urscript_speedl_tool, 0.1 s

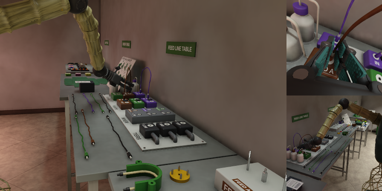R -77 285 1520, 79 48 38, 44 -1 -90, 11. Camera 378, 1 22 98, 100 -4 0

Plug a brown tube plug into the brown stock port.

speedl(in_tool([-0.040, 0.000, 0.022, 0.00, 0.00, 0.00]), a=5)
rq_move(250)
